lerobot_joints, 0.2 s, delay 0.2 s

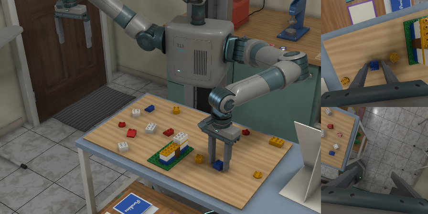R joints -5 126 31 105 -48 100 -149, 421 -431 270, 0 0 -100, 0 -100 0, 128. L joints 111 39 -111 79 -73 86 16, 695 312 28, 0 0 -100, -34 -94 0, 50. Torso joints 531. Base. Camera 1887 647 1009, -78 -36 -52, -41 91 -3
{"right_j1.pos": -5.3, "right_j2.pos": 125.9, "right_j3.pos": 31.3, "right_j4.pos": 104.6, "right_j5.pos": -48.5, "right_j6.pos": 100.4, "right_j7.pos": -149.5, "right_grip.pos": 100, "left_j1.pos": 111.1, "left_j2.pos": 39.4, "left_j3.pos": -110.9, "left_j4.pos": 79.3, "left_j5.pos": -72.9, "left_j6.pos": 85.9, "left_j7.pos": 16.4, "left_grip.pos": 39, "t1.pos": 531.5, "forward.pos": 0.0, "left.pos": 0.0, "turn_left.pos": 0.0}

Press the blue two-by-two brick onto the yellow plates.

{"right_j1.pos": -5.3, "right_j2.pos": 125.9, "right_j3.pos": 31.3, "right_j4.pos": 104.6, "right_j5.pos": -48.5, "right_j6.pos": 100.4, "right_j7.pos": -149.5, "right_grip.pos": 100, "left_j1.pos": 111.0, "left_j2.pos": 39.3, "left_j3.pos": -110.9, "left_j4.pos": 79.3, "left_j5.pos": -72.9, "left_j6.pos": 85.9, "left_j7.pos": 16.5, "left_grip.pos": 14, "t1.pos": 531.5, "forward.pos": 0.0, "left.pos": 0.1, "turn_left.pos": 0.0}
